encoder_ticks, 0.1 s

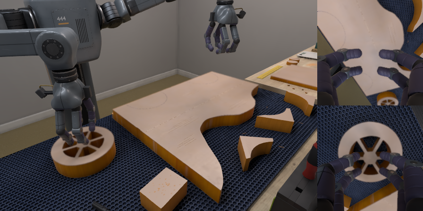R joints 89 56 -90 113 89 -89 -82, 609 -204 90, 0 0 -100, -76 65 0, 46, tips 22 -32 176, 22 32 176, -22 33 176, -22 -32 176. L joints 124 54 -124 71 -70 91 -12, 677 380 241, 0 0 -100, 91 -41 0, 35, tips 22 27 156, 22 -27 156, -22 -27 156, -22 27 156. Torso joints 609. Camera 1157 -336 456, -68 55 -48, 64 77 -3
3057,2683,1020,3336,3055,1038,1112,46,22,-32,176,22,32,176,-22,33,176,-22,-32,176,3464,2659,635,2855,1253,3088,1906,35,22,27,156,22,-27,156,-22,-27,156,-22,27,156,609

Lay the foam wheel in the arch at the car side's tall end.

3053,2683,1018,3334,3052,1042,1112,46,22,-33,176,22,33,175,-22,33,176,-22,-32,176,3464,2658,635,2855,1253,3088,1906,35,22,27,156,22,-27,156,-22,-27,156,-22,27,155,609
